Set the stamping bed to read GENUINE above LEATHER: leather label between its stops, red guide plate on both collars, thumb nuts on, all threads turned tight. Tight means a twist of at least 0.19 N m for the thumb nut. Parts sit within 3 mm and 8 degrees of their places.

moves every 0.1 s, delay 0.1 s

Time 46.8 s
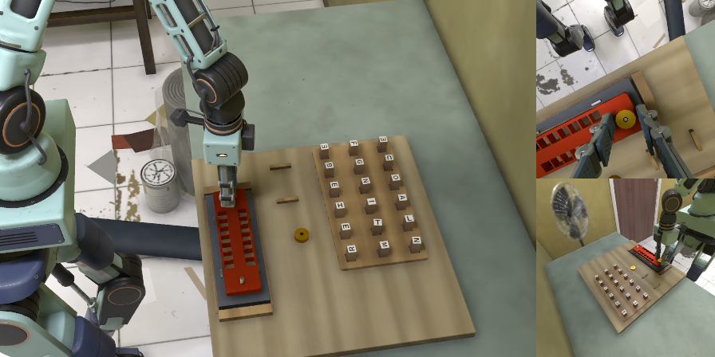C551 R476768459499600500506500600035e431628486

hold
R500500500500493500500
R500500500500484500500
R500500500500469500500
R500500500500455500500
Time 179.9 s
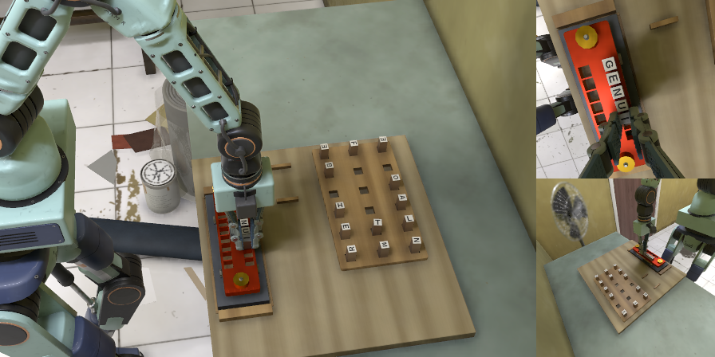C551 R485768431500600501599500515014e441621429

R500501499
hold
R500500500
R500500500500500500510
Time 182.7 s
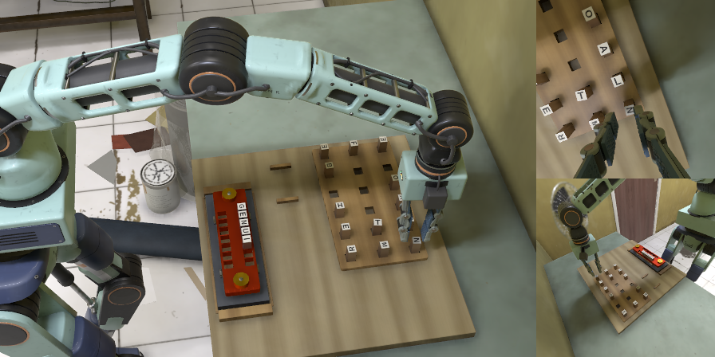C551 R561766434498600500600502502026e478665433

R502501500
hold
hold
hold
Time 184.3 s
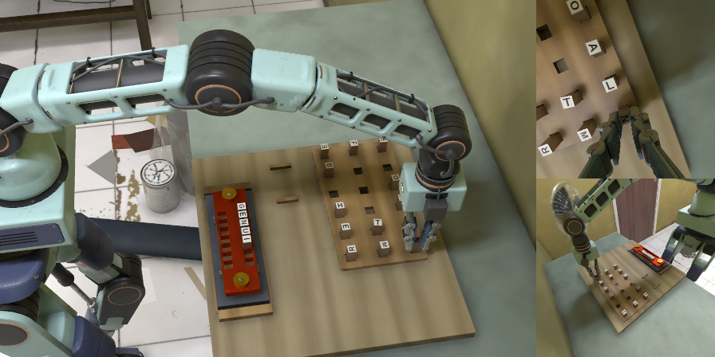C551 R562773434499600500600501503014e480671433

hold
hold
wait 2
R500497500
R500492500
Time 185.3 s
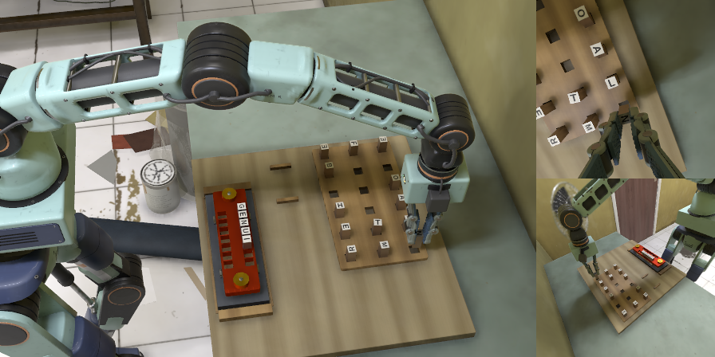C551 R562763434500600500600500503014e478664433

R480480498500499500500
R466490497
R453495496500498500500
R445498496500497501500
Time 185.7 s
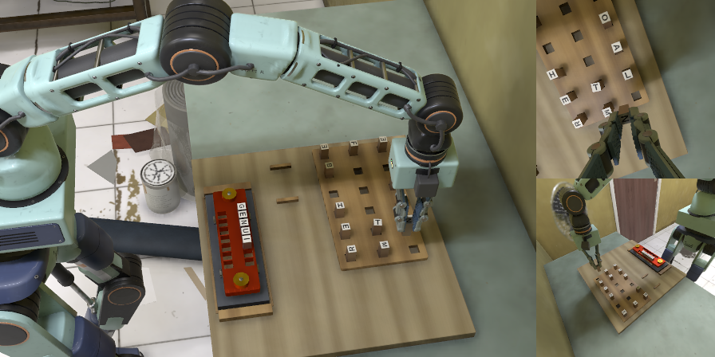C551 R550756433500600500600500504014e468646431

R443500495500497501500
R441501495501497501500
R442500495501498501500
R441500495500498501500
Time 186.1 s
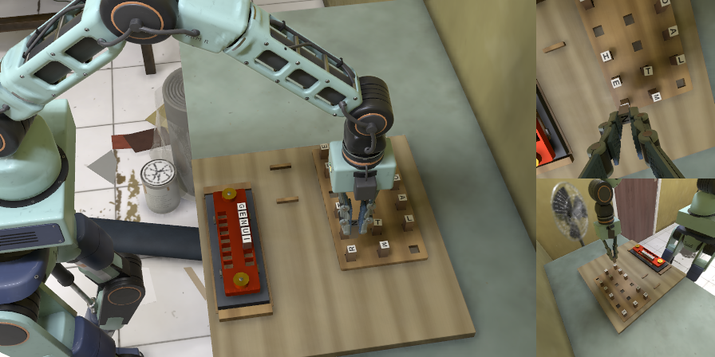C551 R525756431501600501600499508014e453630428

R442500495500497501500
R442501495500497501500
R446502495500498501500
R450503496500498502500
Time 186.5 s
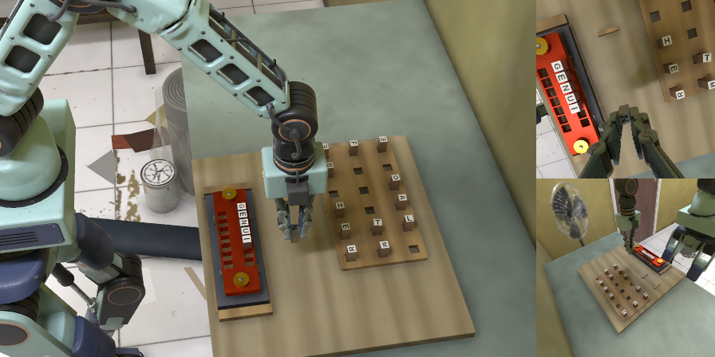C551 R503755429502600501599498512014e442621428

R464504497500498501500
R478505498
R491503499
hold
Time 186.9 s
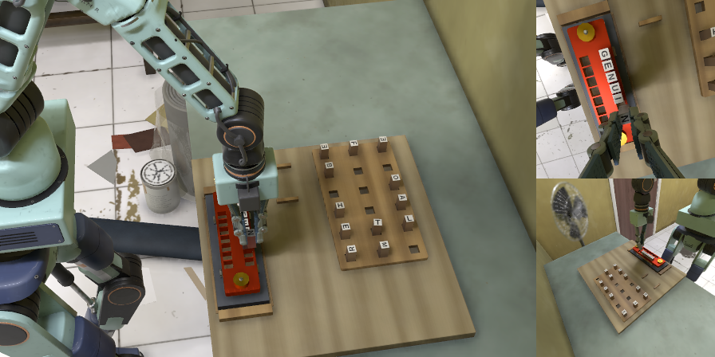C551 R487757427502600501599498514014e433617428

R500500500500500501500
hold
hold
R500504500
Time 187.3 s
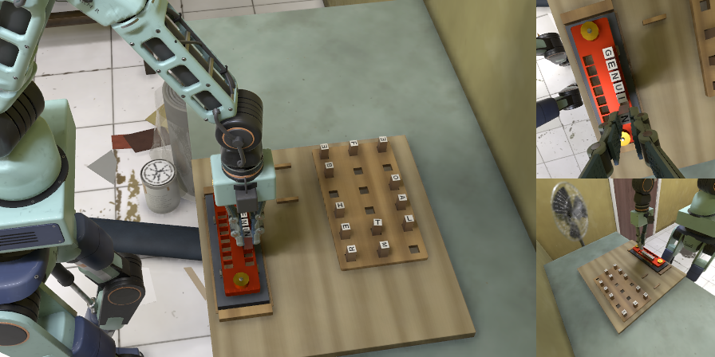C551 R486757427500600501599499514014e433617428

R500509500
R500512500
R500512500
R500510500
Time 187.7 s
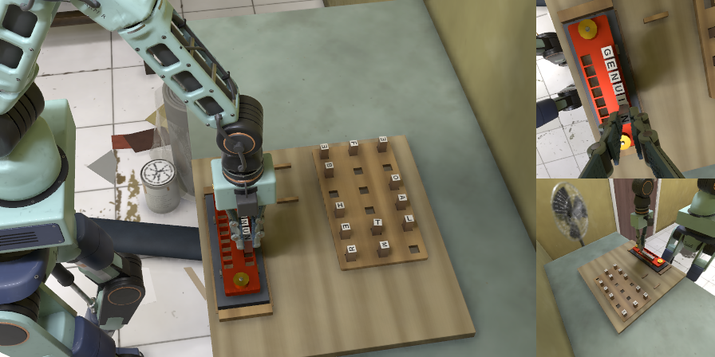C551 R486761427500600501599499514014e437619427

R500509500
R500509500
R500510500
R500508500
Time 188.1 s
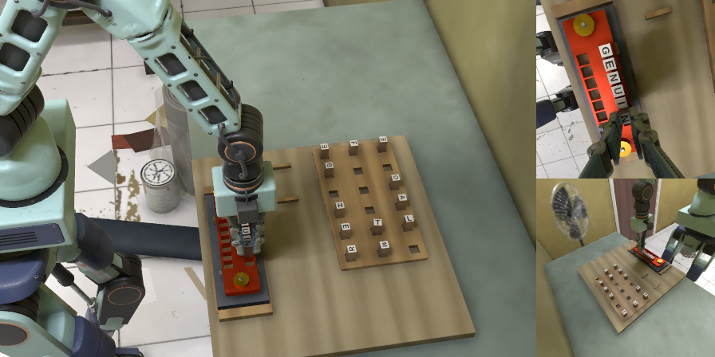C551 R486766427501600501599499514014e441621427

R500505500
R500502500
hold
hold
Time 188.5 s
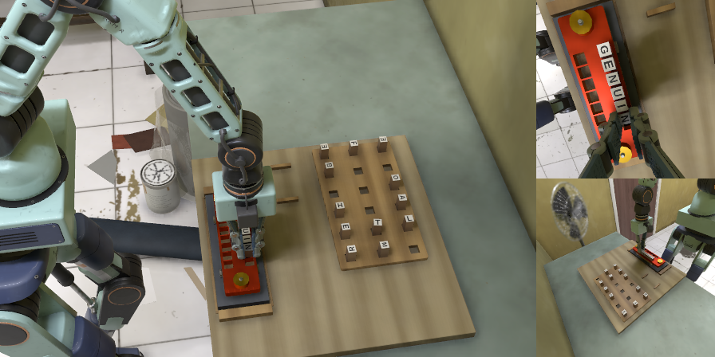C551 R486768427501600501599499514014e442622427

R500500500500500500510
R500500500500500500505
hold
hold
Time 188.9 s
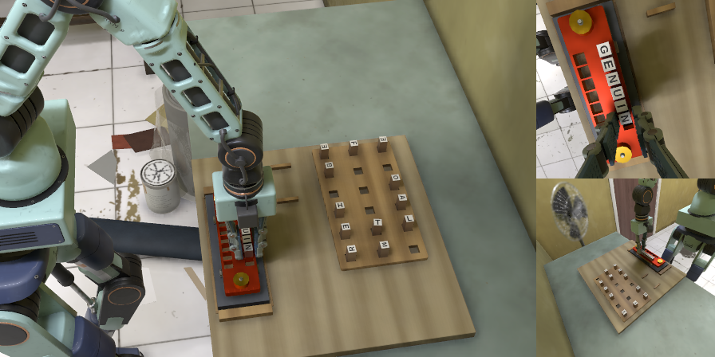C551 R486768427501600501599499514019e442622427

R500498500
R500494500
R501488501
R502482502
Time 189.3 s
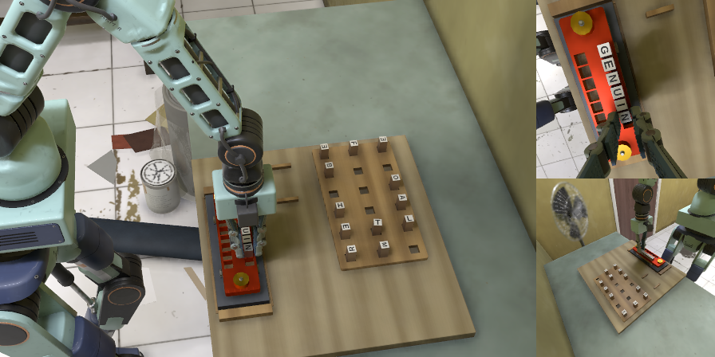C551 R486765427501600501599499514019e439620427

R508484508500500501507
R517492518
R528499529
R537500538500501500500
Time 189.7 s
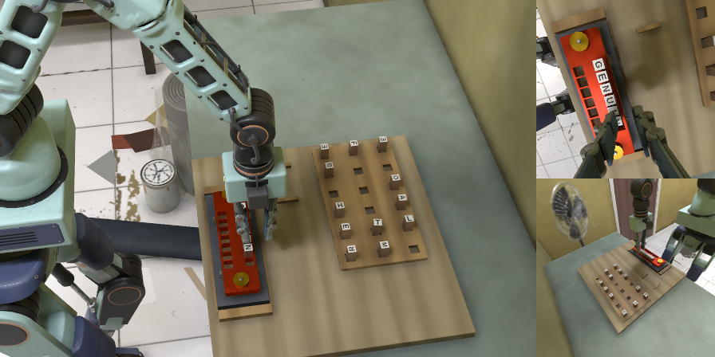C551 R492761433500600501599500514026e439619429

R540500541
R541500542500501499500e524516522
R541500543500501499500e524518524
R541500544500501500500
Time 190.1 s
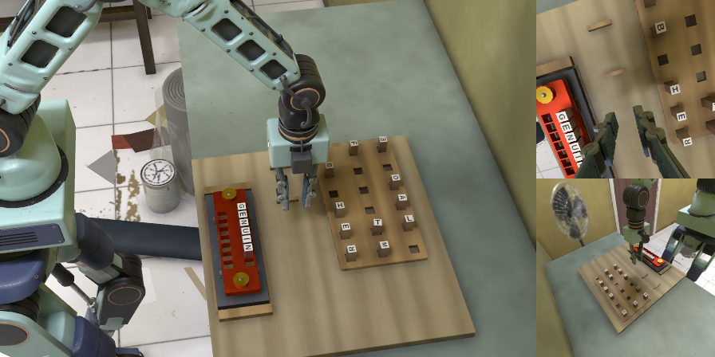C551 R509761451499600500599501513026e449626437

R542500544
R543501544501501499500
R542501544501502499500
R541500542
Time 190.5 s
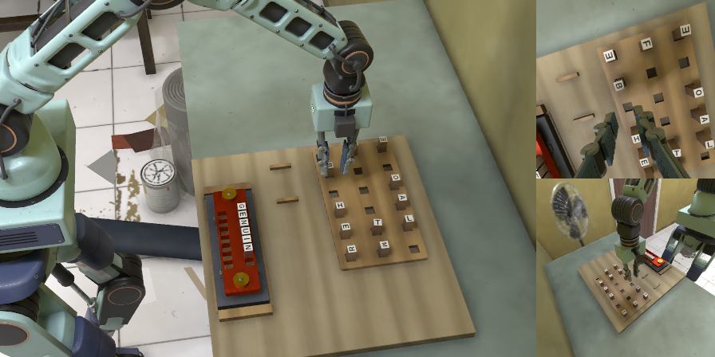C551 R527761470499600500599501511026e461636447

R542501543500501499500
R542505543500501499500
R537509538
R528511528
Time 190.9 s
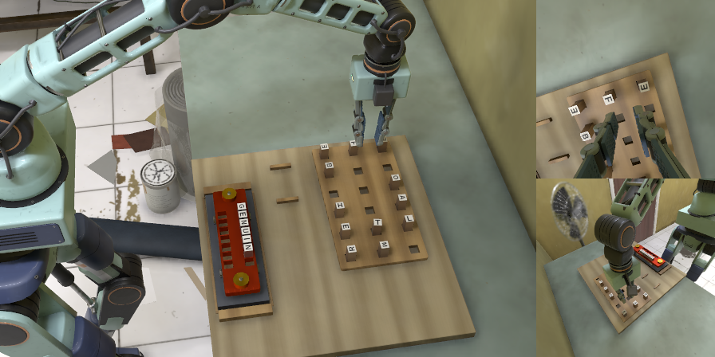C551 R545763489498600500600502509026e471653458

R519509518
R510506508
R504503502
hold
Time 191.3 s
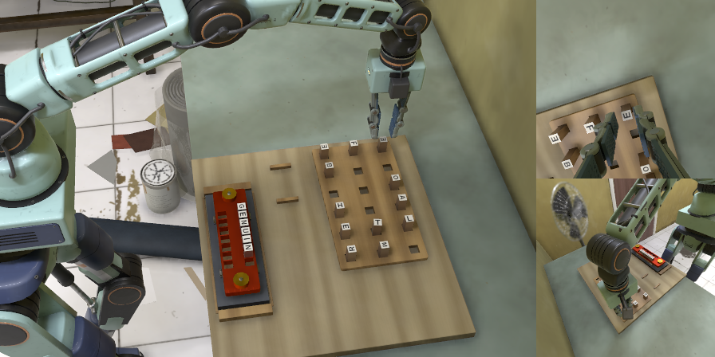C551 R552766496499600500600501509026e476667464

hold
R501504500500501500500
R501509500
R500513500
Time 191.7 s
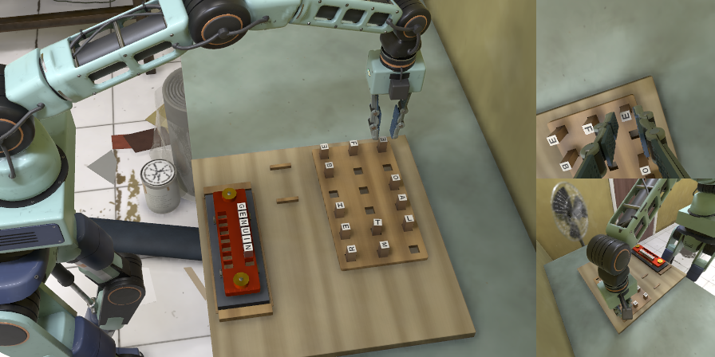C551 R552768496499600500600501508026e477669464

R500512500
R500509500
R500506500
hold
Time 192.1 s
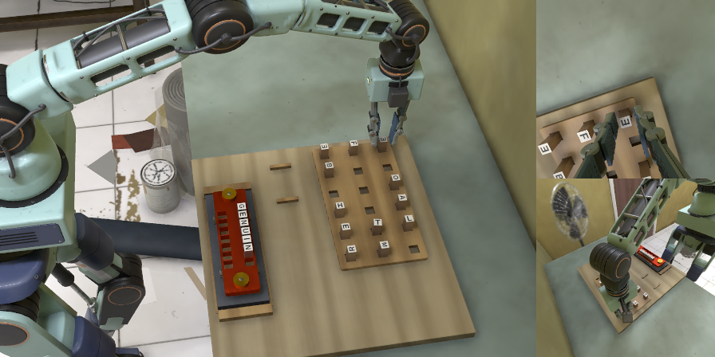C551 R552772496499600500600501508026e477670464

R500501500
R500500500500500499474
hold
hold
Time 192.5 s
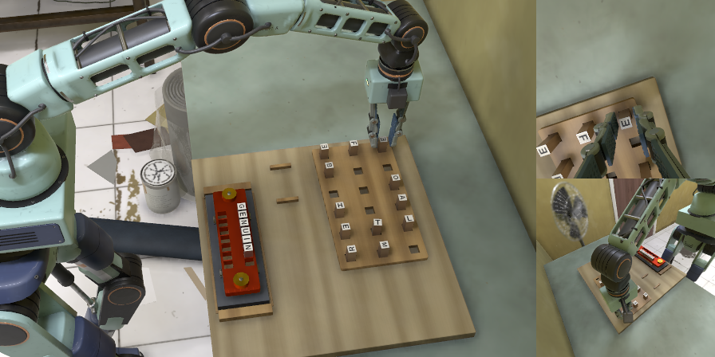C551 R552773496500600500600500508022e477670464

hold
hold
hold
hold
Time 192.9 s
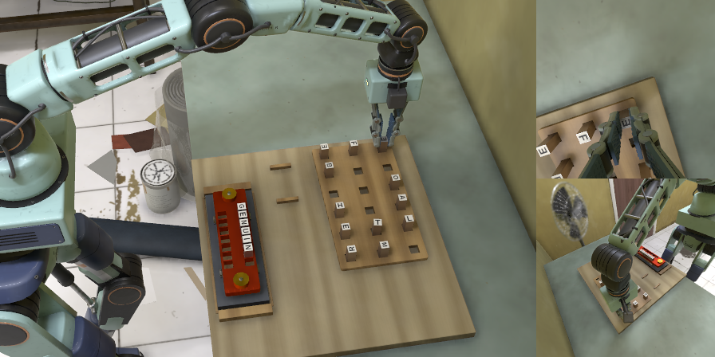C551 R552773496500600500600500508014e477670464

hold
R500497500
R500492500
R499481499500501500500
R496472496500504500500
R489468488500514501500
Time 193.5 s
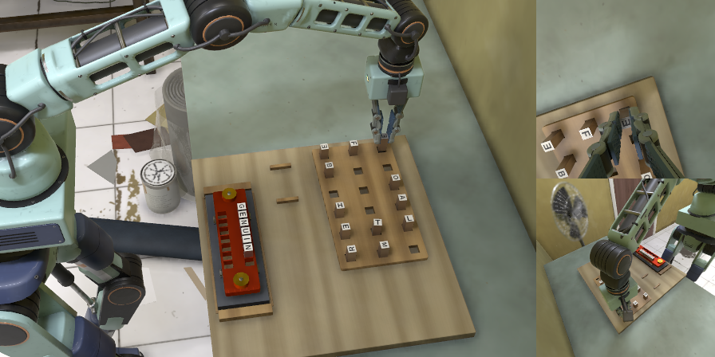C551 R552767496500600500600500507014e475665464

R481469478500526501500
R472479469500538501500
R465489461500547501500
R463496458500550501500
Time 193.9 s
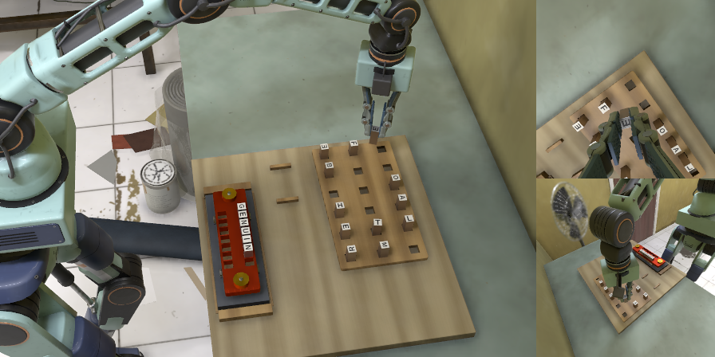C551 R544757487500600500595500470014e469650460

R462499457500552501500
R462500458499551501500
R461500457499551502500
R462500458499551502500e478479500
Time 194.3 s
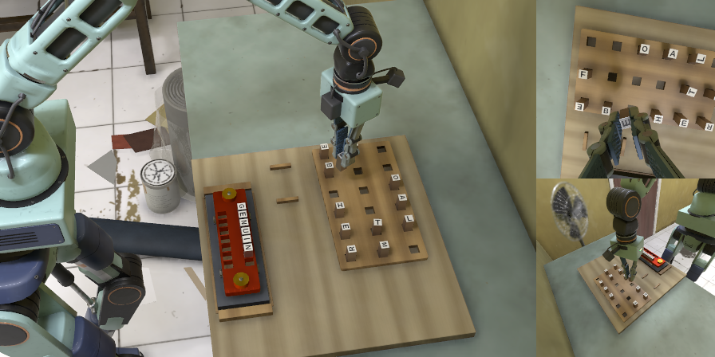C551 R527756468500600500546500411014e457634456

R462500458499551501500e479482500
R461500457499553501500e480483498
R461500456499553501500e481486496
R463500458499551501500e484488496
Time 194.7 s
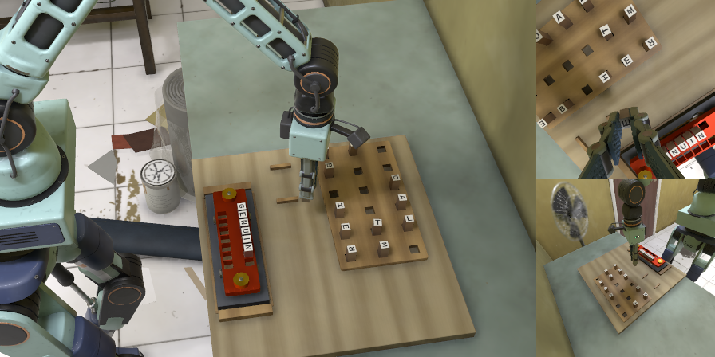C551 R508755447499600500461500408014e445624454

R462501457499552501500e485490496
R463501459499549501500
R468502465499543501500
R477504474499532501500
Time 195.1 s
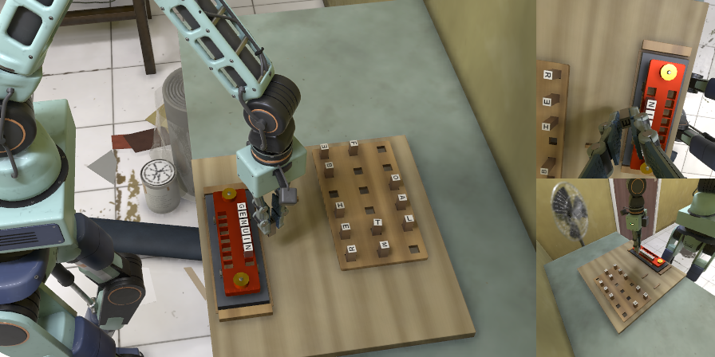C551 R494756431498600500412499453014e441620452

R486505483499520501500
R494503492499509501500
hold
hold
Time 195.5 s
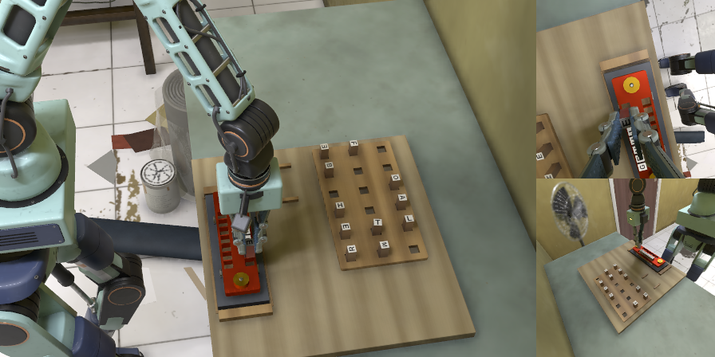C551 R487757422497600500401497486014e440620450

hold
R500505501
R500510501
R500512500
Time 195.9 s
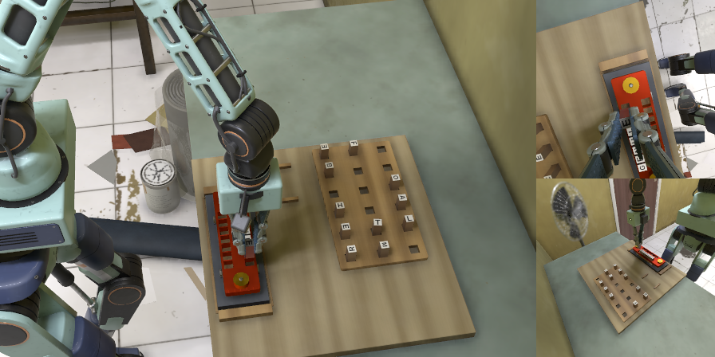C551 R487759423497600500401497486014e442621451

R500512500
R500511500
R500508500
R500508500
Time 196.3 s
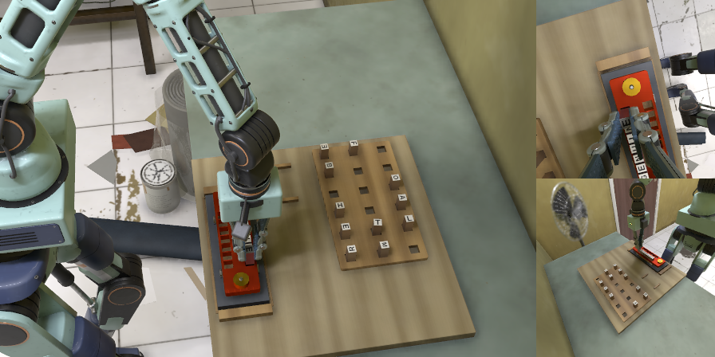C551 R487764423497600500401497486014e445623450

R500510500
R500509500
R500505500
R500502500
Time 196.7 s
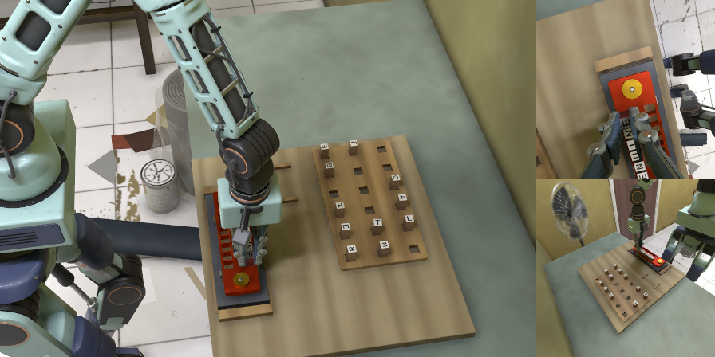C551 R487768423497600500401497486014e448625450

hold
hold
R500500500501500500510
R500500500501500500505
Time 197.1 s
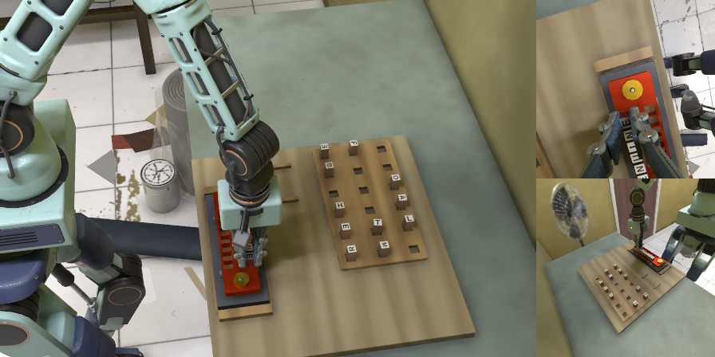C551 R487768423497600500401497486015e448625449

hold
hold
R500499500
R500496500
R500491500
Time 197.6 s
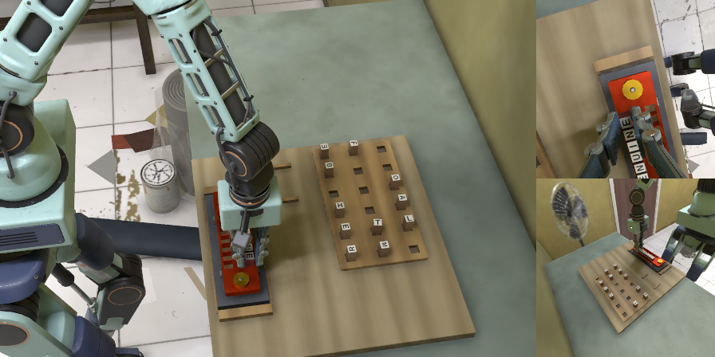C551 R487767423497600501401497486019e447625449

R501485501499499500500
R505482502500497500507
R515488505500491500500
R527495508500484500500
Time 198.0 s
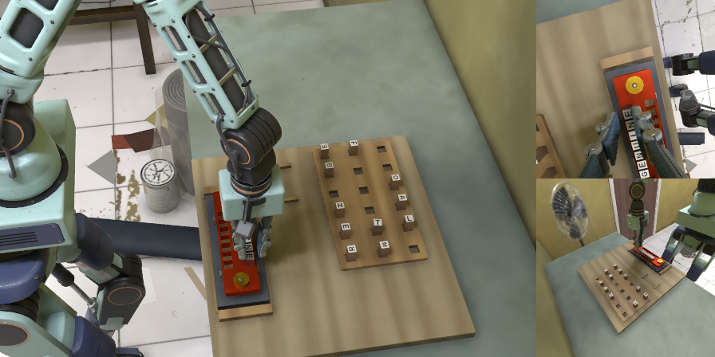C551 R490761424497600500402497480026e444622450

R541499513500475500500
R550500516501469500500
R555501518501467500500
R554501518501468499500
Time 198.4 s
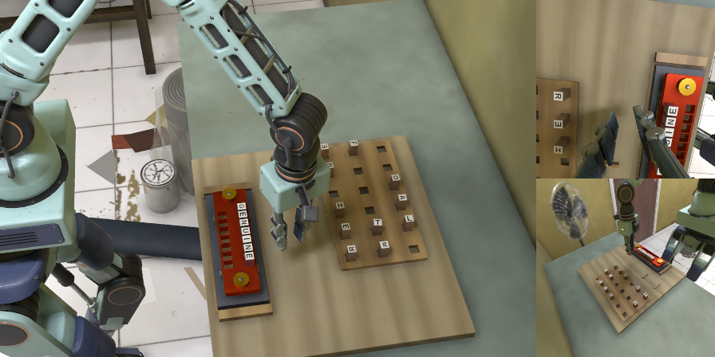C551 R510761430497600500420497440026e453630451

R554500518501467498500
R556500517501466498500
R555500517500467499500
R555501518500467499500
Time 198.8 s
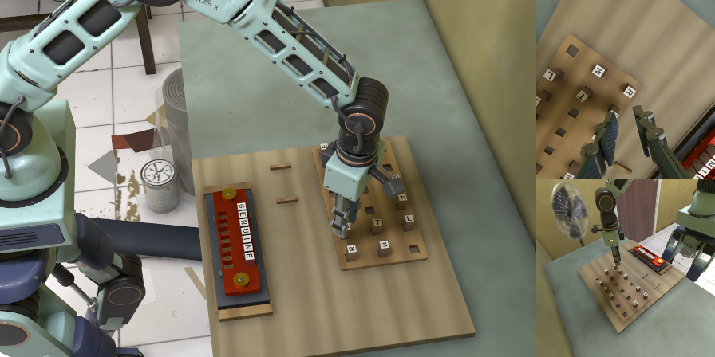C551 R534761438497600500459499409026e465641450

R555504518501467498500
R552507517501469498500
R542510513500475498500
R530511510500482498500
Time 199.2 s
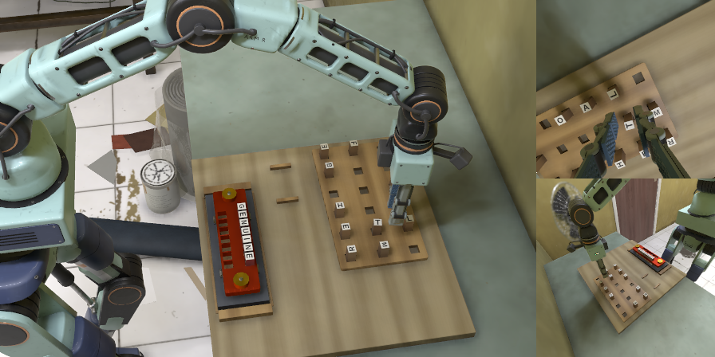C551 R556764445498600500504500400026e476660448

R516507505501491498500
R507504502501497499500
hold
hold
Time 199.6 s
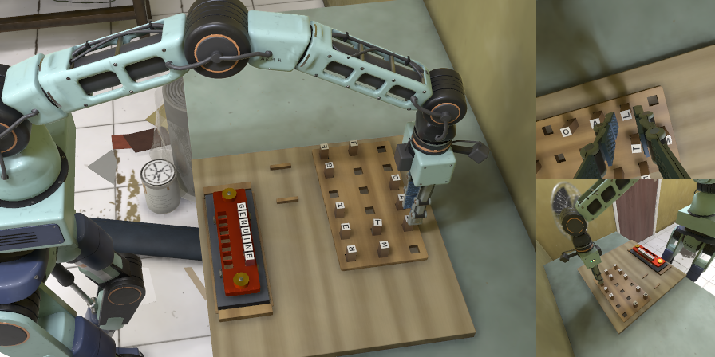C551 R561766447499600500513501401026e479666447

hold
R500504500
R500510500
R500513500
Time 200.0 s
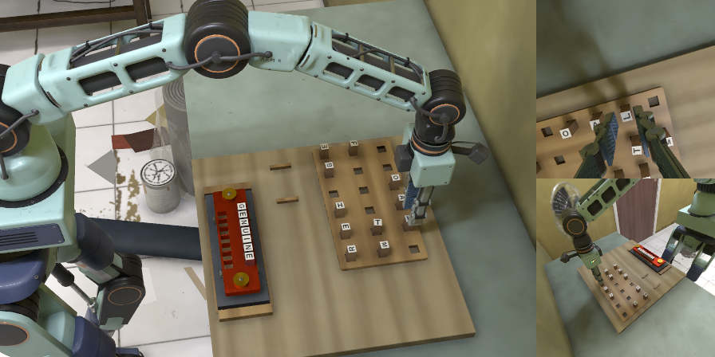C551 R561768447499600501513501401026e479667447

R500512500
R500509500
R500506500
R500503500
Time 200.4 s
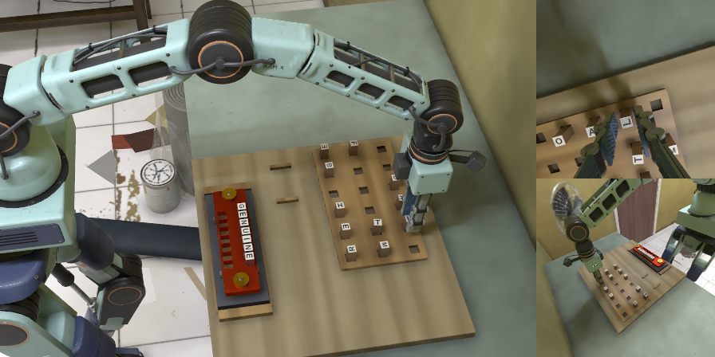C551 R561772447499600501512501401026e480669447

hold
hold
R500500500500500500474
hold
hold
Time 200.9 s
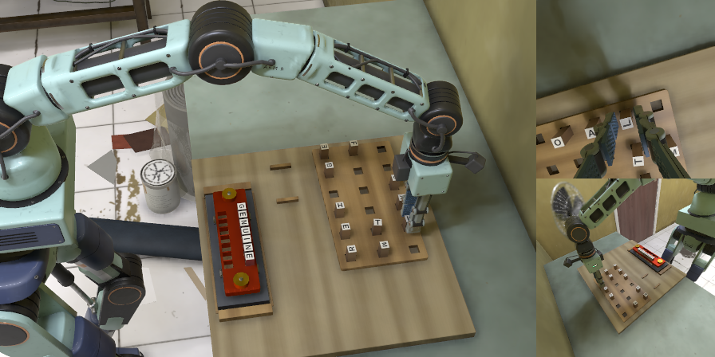C551 R561773447499600501512501401019e480669447

hold
hold
hold
hold
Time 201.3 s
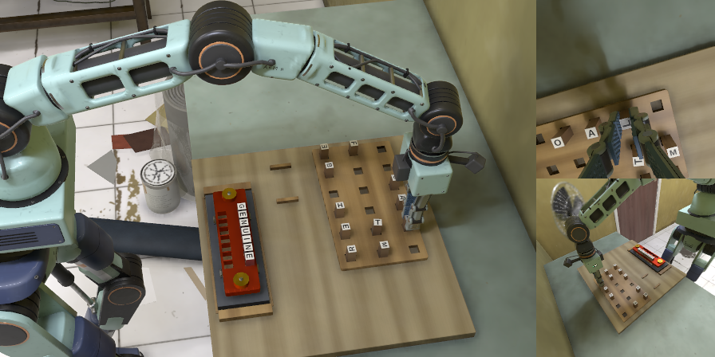C551 R561773447499600501512501401014e480669447

hold
R500496500
R500491500
R500482500
R499473500
